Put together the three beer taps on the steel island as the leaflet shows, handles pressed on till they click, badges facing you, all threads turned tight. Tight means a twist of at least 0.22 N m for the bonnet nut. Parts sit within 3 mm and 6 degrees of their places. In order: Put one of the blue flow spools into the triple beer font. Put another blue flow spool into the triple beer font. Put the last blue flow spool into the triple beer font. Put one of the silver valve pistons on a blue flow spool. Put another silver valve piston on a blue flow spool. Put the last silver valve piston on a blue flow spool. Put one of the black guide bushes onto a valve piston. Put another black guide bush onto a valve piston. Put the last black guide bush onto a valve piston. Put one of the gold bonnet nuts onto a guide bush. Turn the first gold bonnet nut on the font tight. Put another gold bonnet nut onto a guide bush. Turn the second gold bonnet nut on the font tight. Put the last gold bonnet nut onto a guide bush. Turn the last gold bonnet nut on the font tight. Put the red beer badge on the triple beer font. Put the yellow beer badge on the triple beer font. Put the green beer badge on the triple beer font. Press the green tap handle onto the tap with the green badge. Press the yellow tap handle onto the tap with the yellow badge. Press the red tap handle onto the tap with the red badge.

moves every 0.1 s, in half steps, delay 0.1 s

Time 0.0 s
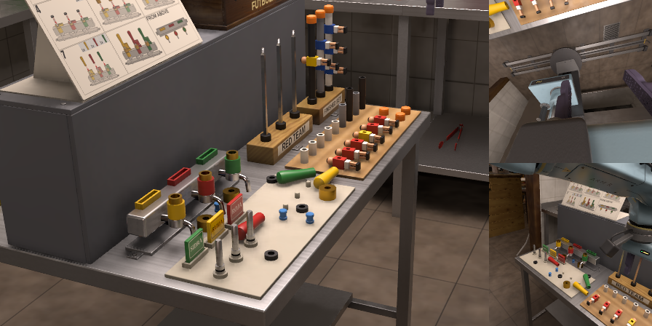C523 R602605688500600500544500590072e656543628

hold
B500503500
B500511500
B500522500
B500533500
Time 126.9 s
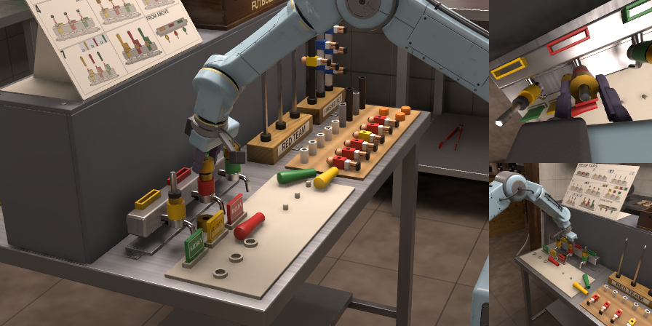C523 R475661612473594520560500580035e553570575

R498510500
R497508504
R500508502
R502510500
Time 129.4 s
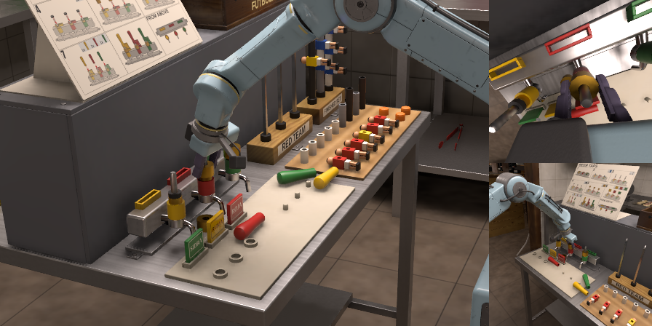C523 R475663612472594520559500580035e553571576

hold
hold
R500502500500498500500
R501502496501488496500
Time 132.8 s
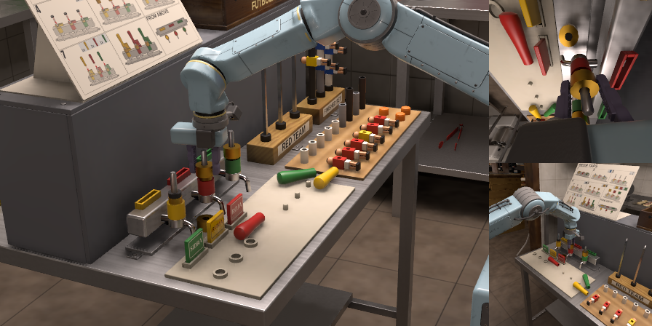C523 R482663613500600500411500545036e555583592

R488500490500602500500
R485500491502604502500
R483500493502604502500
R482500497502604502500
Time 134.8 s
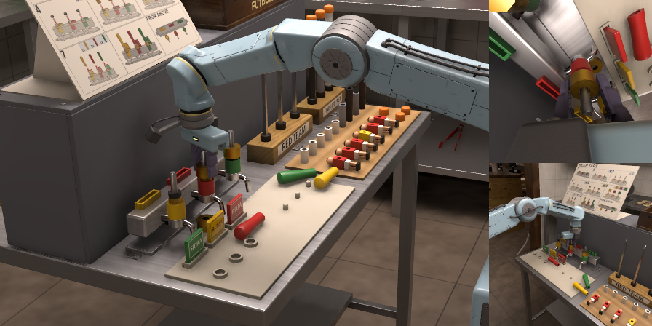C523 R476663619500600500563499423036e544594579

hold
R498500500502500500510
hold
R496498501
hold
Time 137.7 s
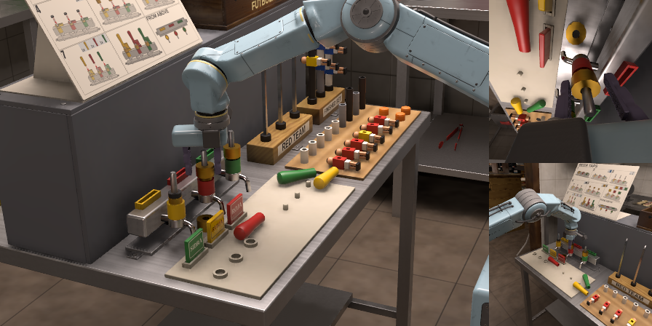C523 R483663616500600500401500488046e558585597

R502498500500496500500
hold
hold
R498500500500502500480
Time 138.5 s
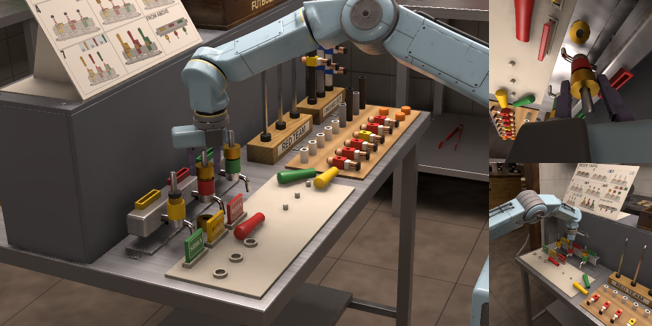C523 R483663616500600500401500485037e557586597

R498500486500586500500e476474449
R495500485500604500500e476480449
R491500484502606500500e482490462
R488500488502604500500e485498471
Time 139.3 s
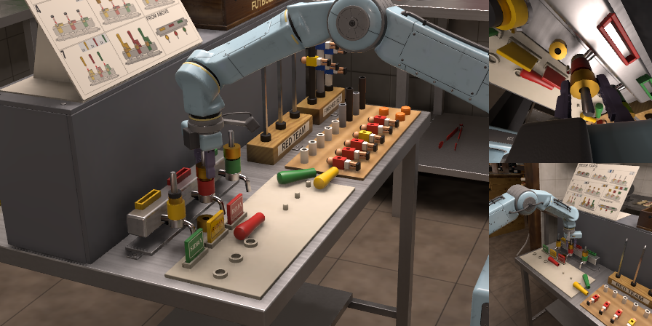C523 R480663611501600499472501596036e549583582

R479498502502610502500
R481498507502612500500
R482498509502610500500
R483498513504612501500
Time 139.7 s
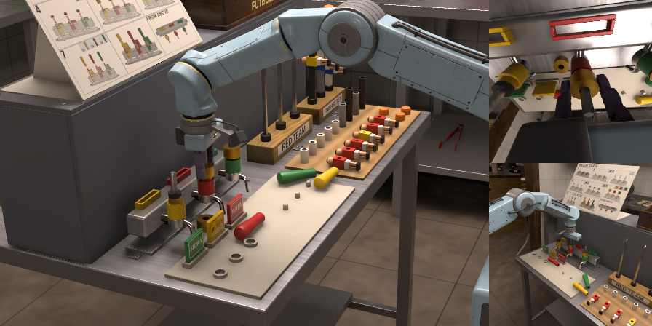C523 R476663612500600499553501585036e545588578

R487498516504610501500
R491498517502610500500
R493498519502612500500
R499498518502612500500
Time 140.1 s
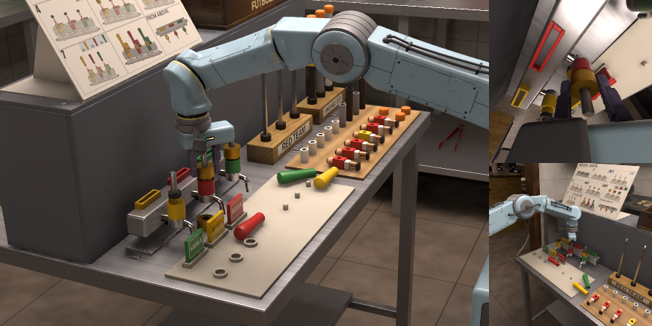C523 R474664615500600499598500518036e543593576

R501498518502610500500
R505498517502612500500
R508496514502606500500
R507496509500574500500
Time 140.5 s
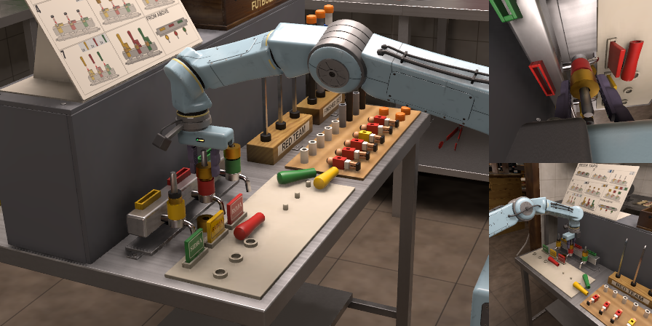C523 R475664618500600500579500439036e542595575

R503496505500530500500
hold
hold
R498496502500500500510
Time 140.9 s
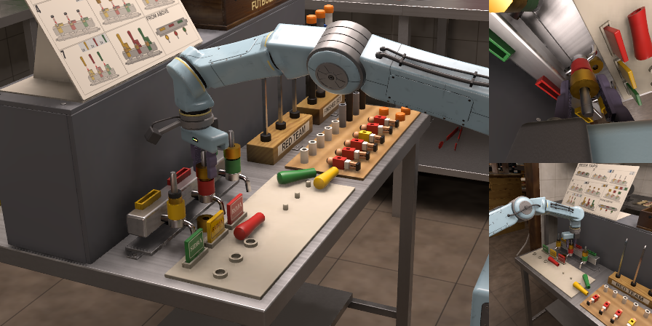C523 R476664619500600500563500422036e542595575

hold
hold
R500502500500492500500
R495502495500452500500
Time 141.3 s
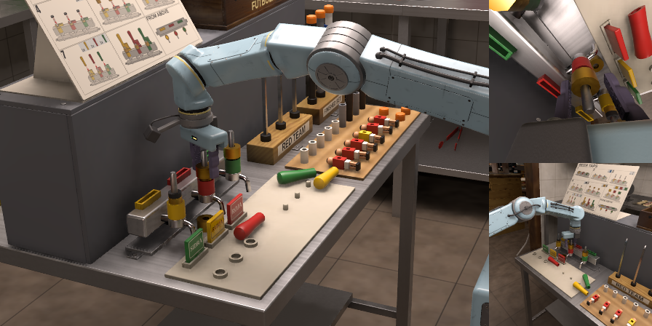C523 R475663619500600500563500423046e542595575

R490500490500412500500
R490500486500394500500
R493502483500390498500
R498500479500388498500
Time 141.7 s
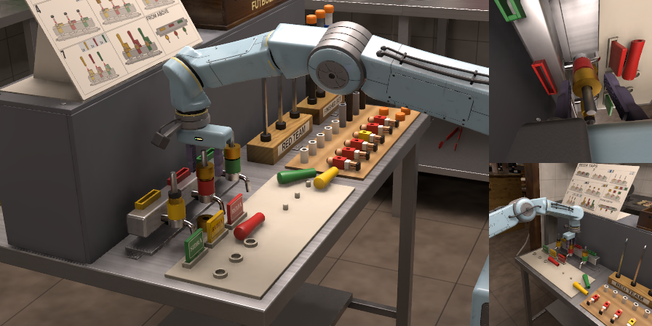C523 R473663617500600500597500476046e542595576

R501500480500388500500
R507500481500388500500
R511500484500390498500
R515500486500388498500
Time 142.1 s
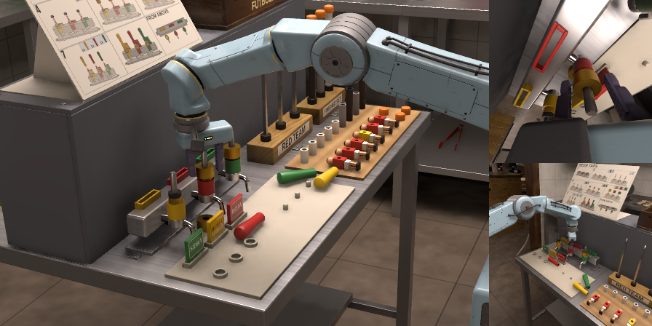C523 R474663613500600500583500556046e544589576

R516500491500388500500
R517500493500388500500
R519500495500390498500
R520500499500388498500
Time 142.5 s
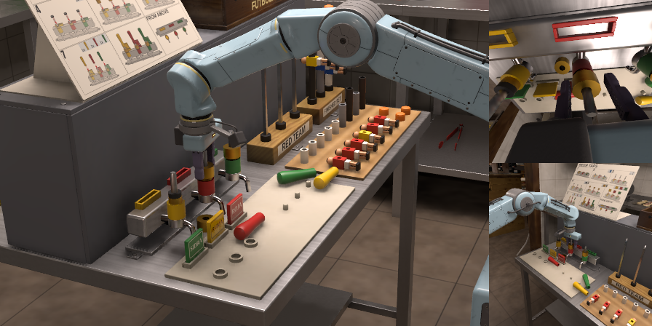C523 R477663611500600500513500599046e548583580

R519500505500388500500
R519500509498392500500
R516500511500392498500
R514500515500394500500
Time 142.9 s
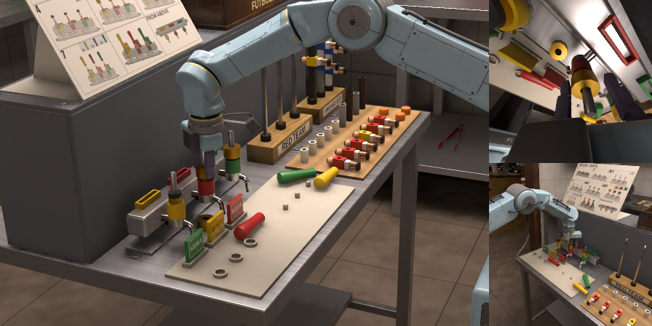C523 R482663612500600500436500577046e552581585

R509500516498394500500
R505500519498396500500e517512533
R501502516500398498500e515520539
R500502514500426500500e515520533
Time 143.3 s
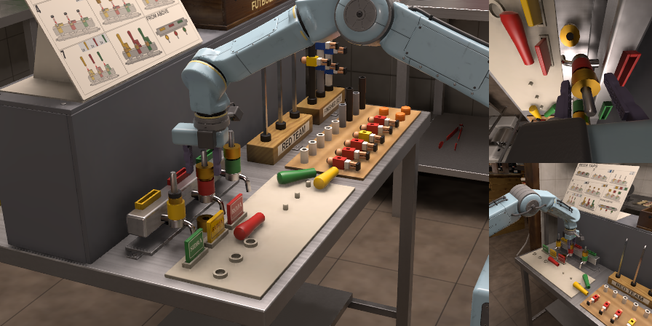C523 R483663615500600500400500509046e556583593

R499500508500466500500e507512517
Re501504504
R500500498
R500502500500502500480
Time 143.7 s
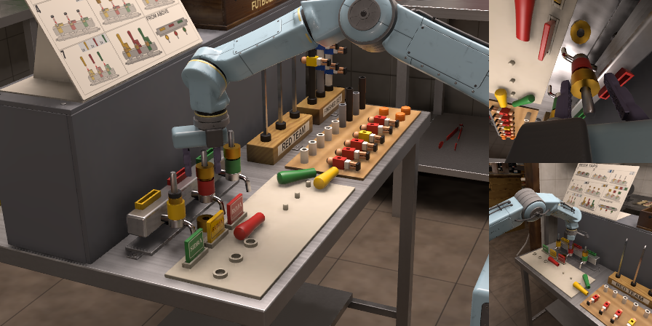C523 R483663616500600500401500484046e557584595

hold
R498500498
R498500498
hold
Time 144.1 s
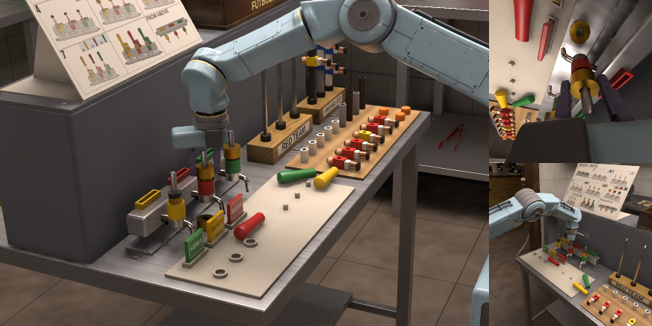C523 R483663617500600500401500484036e556585595

R499500494500526500500e493492483
R500500488500566500500e483480460
R496498485500594502500e481480458
R493498484500602502500
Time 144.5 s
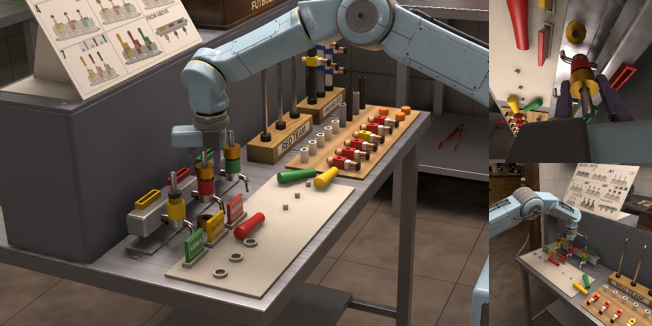C523 R483664615500600500401500517036e554582589

R491498484500604502500
R486498487502608502500
R484498489502606502500
R481498493502608502500
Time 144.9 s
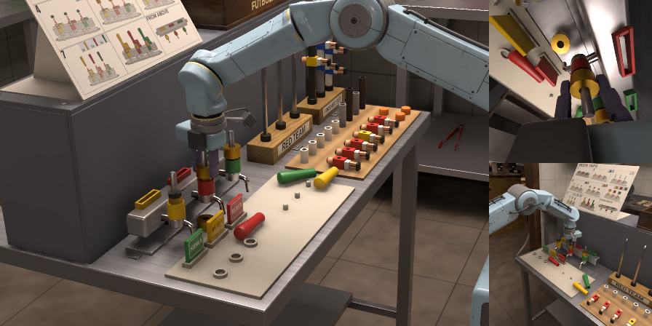C523 R481664612501600499442501581036e550582583

R478498496502612502500
R478498500502614502500
R479498504502614502500
R480498509504610501500
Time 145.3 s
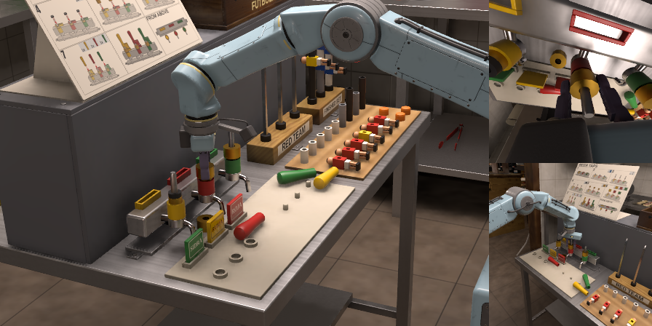C523 R478664611500600499522501598036e546585578

R482498511504610501500
R483496515504612501500
R487496518504614501500
R491496519502610500500
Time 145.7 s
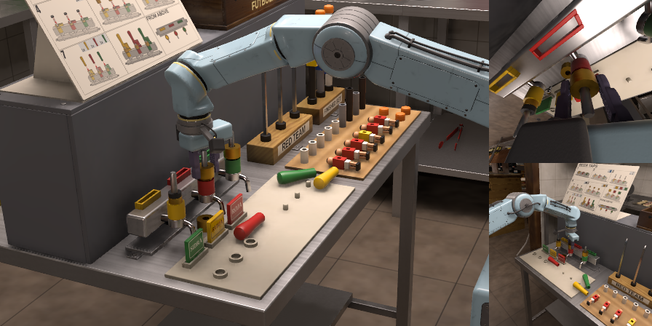C523 R475664613500600499587500549036e543591575

R495496519502612500500
R499496520502612500500
R503496519502610500500
R507496517502612500500
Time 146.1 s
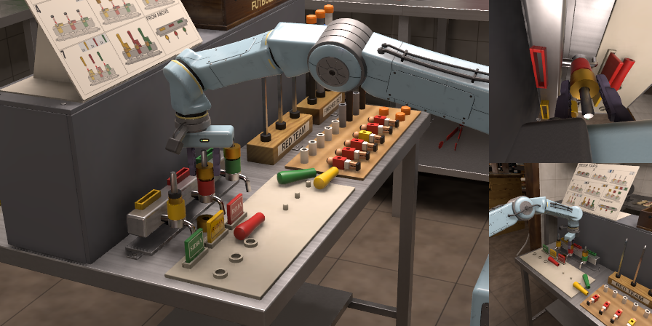C523 R474664617500600499595500469036e542595575

R508496514502598500500
R505496507502554500500
R501496504502518500500
hold
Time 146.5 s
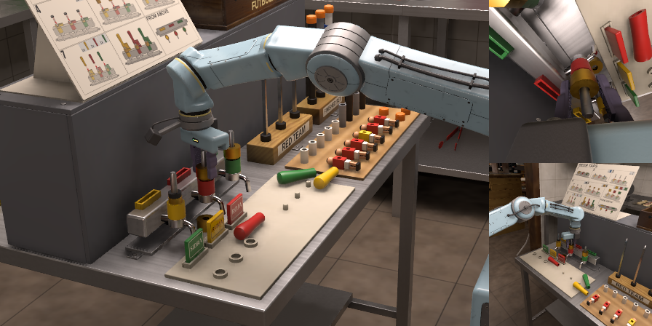C523 R475664619500600499564499423036e541596574

R500496502
R500496502502500500510
hold
R497496504
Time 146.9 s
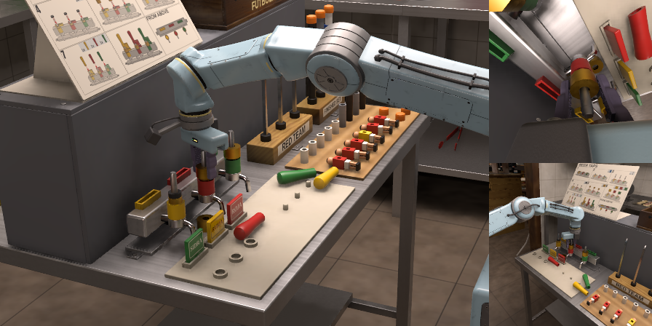C523 R475664619500600500563500422039e541595574

hold
R498502500500486500500
R493500493500444500500
R490500488500406500500
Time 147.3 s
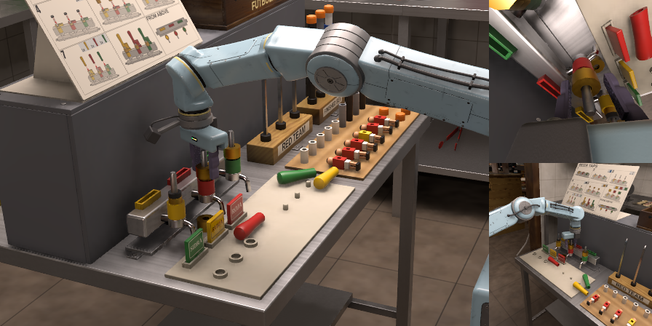C523 R475663619500600500570500428046e541596575

R491502484500390498500
R495500481500388498500
R499500480500388498500
R503500480500388500500
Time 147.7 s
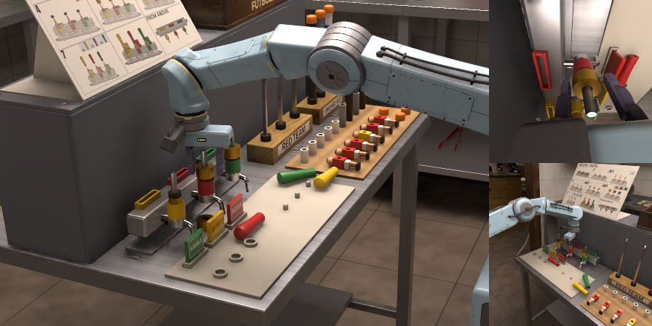C523 R473664616500600500600500501046e542594575

R507500483500388500500
R511500486500390498500
R515500486500390498500
R516500489500390498500
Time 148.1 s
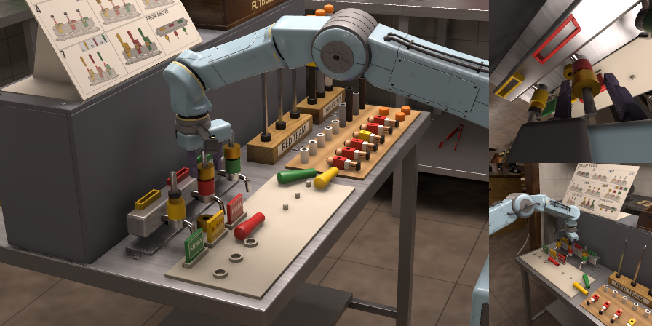C523 R475664612500600500566500575046e545587576

R519500493500388498500
R519500497498388500500
R520500501498390500500
R519500505500390500500
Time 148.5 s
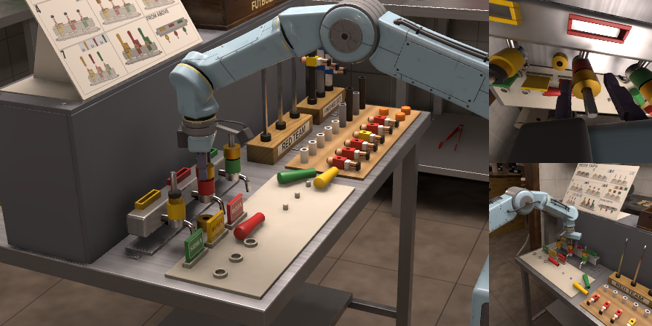C523 R479664611500600500488500599046e549582581

R517500509500392500500
R516500513500394498500
R512500514500394498500
R507500516500394500500
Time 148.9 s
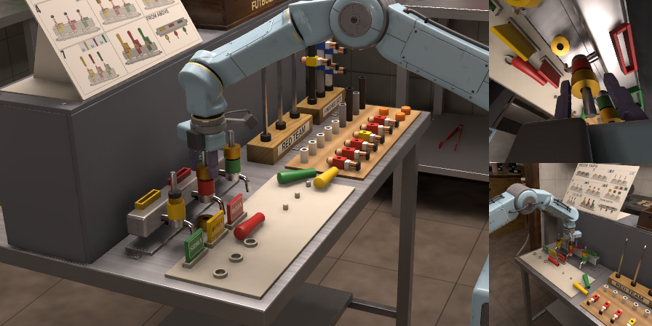C523 R482664613500600500419500559046e553581586

R505502517500398500500
R503502519498400500500e517520542
R500500512498432500500e514520537
R499500508500474500500e507510517
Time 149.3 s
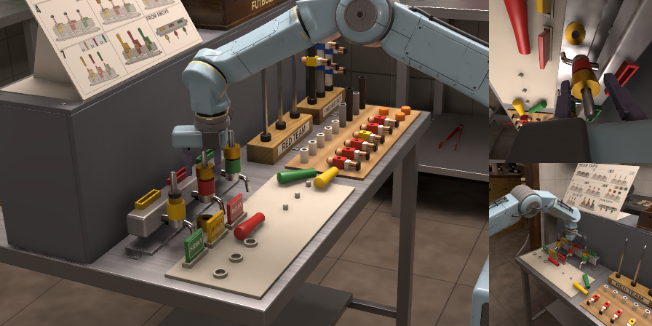C523 R483664616500600500401500489046e556584594

hold
hold
R500502500500500500480
R498500500
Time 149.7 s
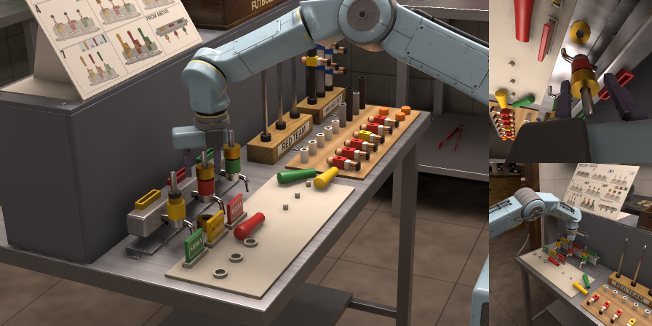C523 R483664616500600500401500484046e556584594

hold
R498500498500508500500
R499500494500542500500e488490474
R498500487500580500500
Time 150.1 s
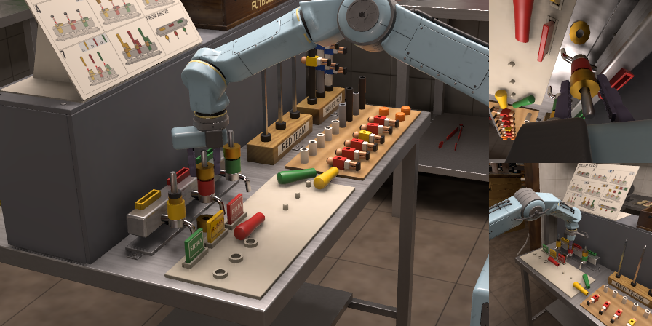C523 R483664616500600500401500490036e555583592

R495500485500600500500
R493500484500606500500
R488500486502608500500
R486500489502606500500
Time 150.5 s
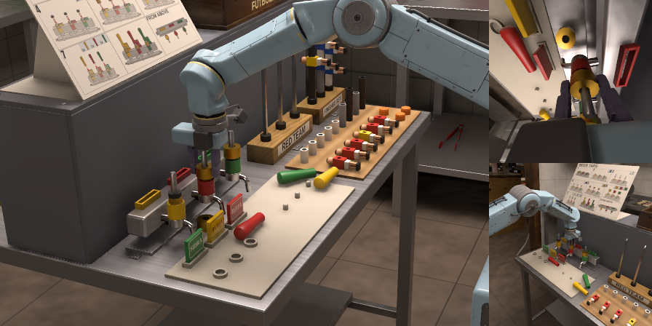C523 R482664613500600499420500559036e552582586

R483500491502610500500
R483498495502608502500
R480498499502610502500
R479498502502612500500
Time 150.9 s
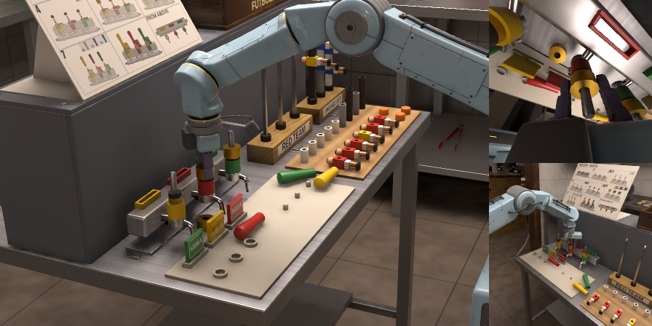C523 R479664611500600499488501599036e548584580

R481498505502612500500
R482498509502610500500
R484498511502612500500
R485498516504614501500
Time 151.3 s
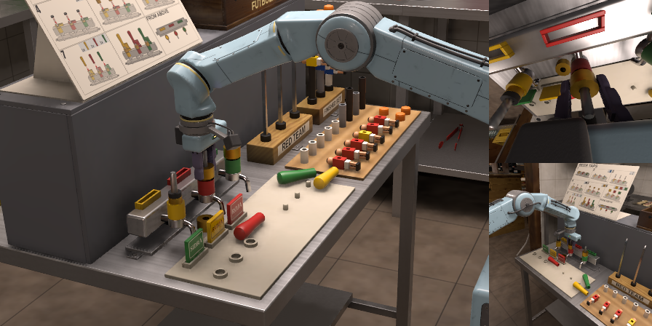C523 R476664612500600499565501576036e544589577

R489498516504612501500
R493498519502612500500
R497498518502612500500
R501498518502612500500
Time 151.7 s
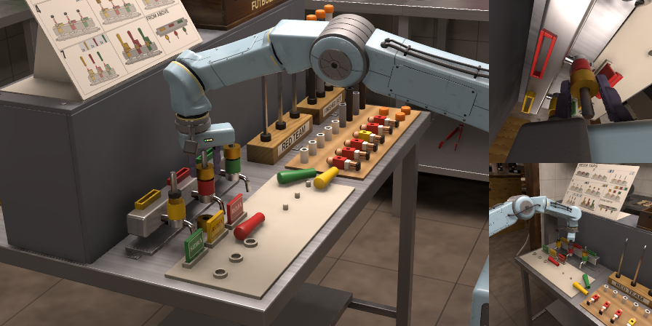C523 R474664615500600500600500501036e542594575

R505498517500612500500
R507498516502612500500
R506496511502584500500
R503496505500538500500
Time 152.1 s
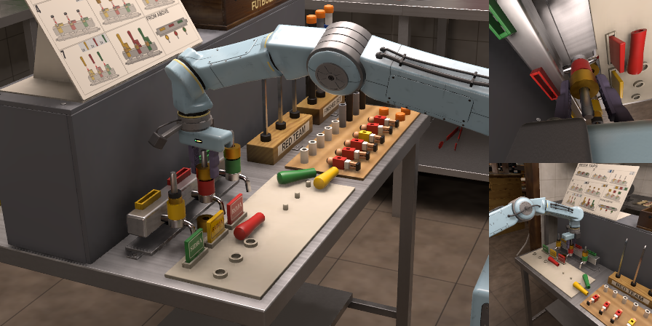C523 R475664619500600500570500428036e541596575

hold
hold
R498496502500498500510
R497496504
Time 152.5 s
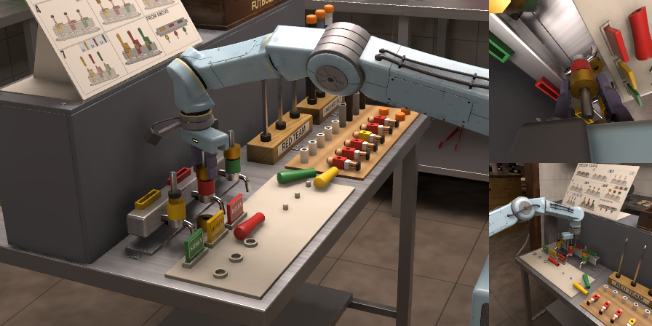C523 R476664619500600500563500422036e541596575

hold
R500502500500492500500
R495502493500454500500
R490502488500414500500
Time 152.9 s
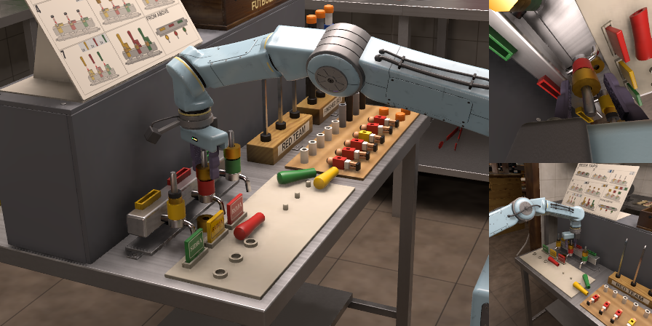C523 R475664619500600500568500427046e542596575

R488500486500394500500
R493500483500388498500
R499500482500388498500
R503500480500388500500
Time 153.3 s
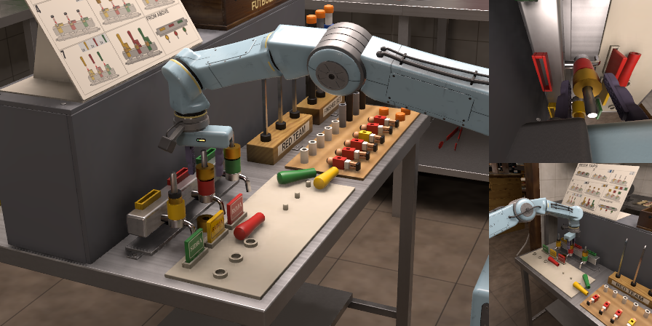C523 R473664616500600500600500497046e542595576

R507500481500390500500
R509500483500390498500
R513500486500390498500
R516500491500390500500
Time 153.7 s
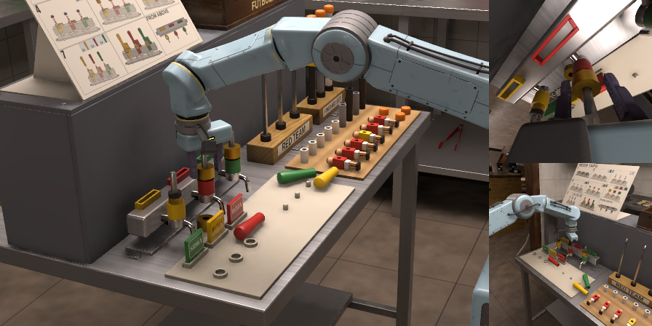C523 R475664612500600500570500572046e545588577

R519498493500388500500
R519500495500388498500
R520500499500388498500
R520500503500388500500
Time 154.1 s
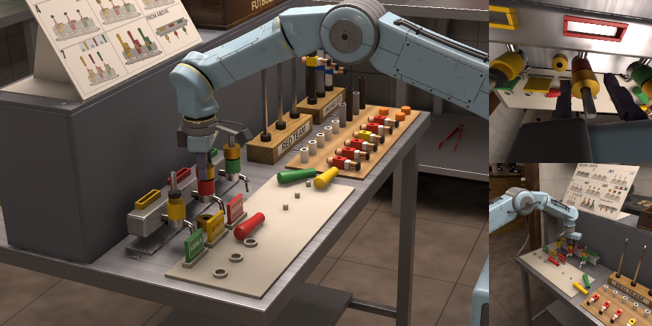C523 R479664610500600500493500600046e549583580

R519500509500388500500
R516502513498390498500
R511500516498390498500
R509500518500392500500
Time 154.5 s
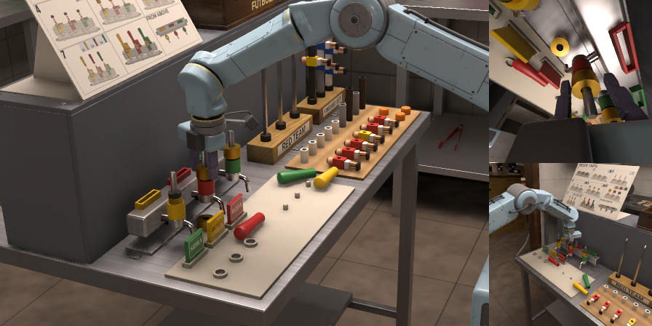C523 R482664613500600500421500561046e553581587

R505500517500398500500
R501502516500400500500e514516535
R500502512498428500500e513516533
R501500506500470500500e507508517
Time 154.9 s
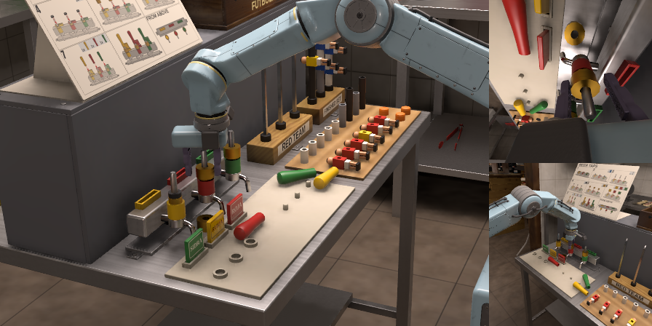C523 R483664616500600500400500491046e556584593

R500500500500494500500
hold
R500500500500502500480
hold
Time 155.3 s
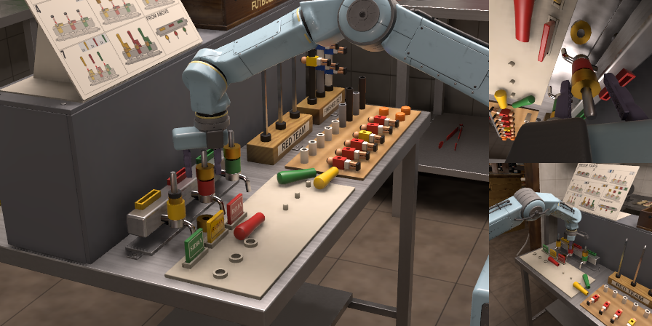C523 R483664617500600500401500484046e556584594

R496500499
hold
hold
R499500496500530500500e491492480
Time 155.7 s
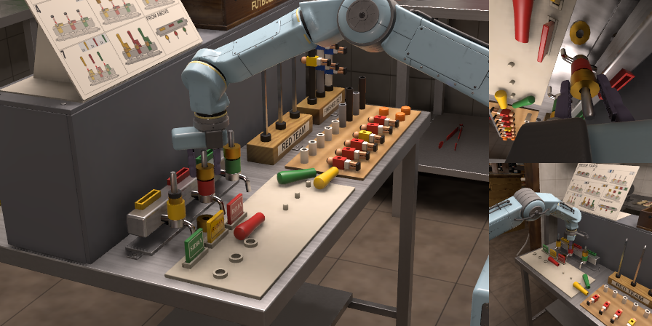C523 R483664616500600500401500485037e556584594

R500500490500572500500e481482458
R496500485500596500500e481484458
R492500486502606500500
R490498488502606500500
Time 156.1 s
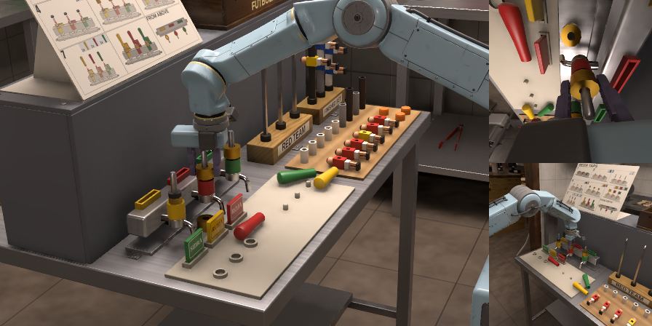C523 R483664614500600499407500537036e552581586

R488498490502608500500
R485498491502606500500
R483498495502612500500
R482498497502608500500
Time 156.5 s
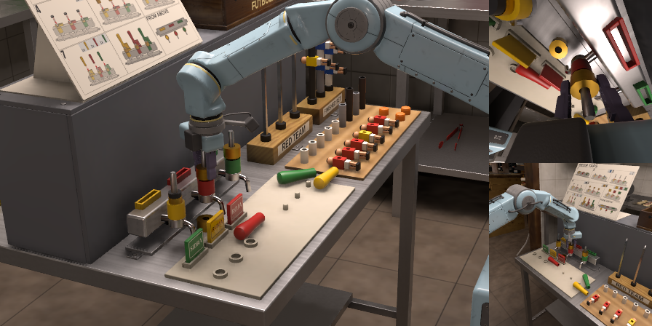C523 R480664611500600499463501593036e549583580

R484498501502594500500
R485498504502578500500
R489498504502560500500
R491498505502546500500
